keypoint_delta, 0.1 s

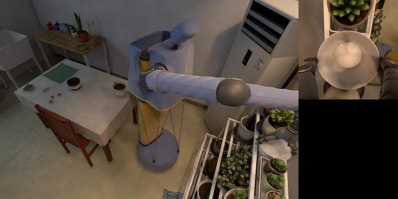R 765 925 510, 1 100 -1, -90 1 44, 152, tips 0 -94 175, 15 92 177, -15 94 176. Base. Camera 2140, 1 72 69, 100 -2 0

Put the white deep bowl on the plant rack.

R500505499495501502503500498t500514505i500491503m500488504 B500500500
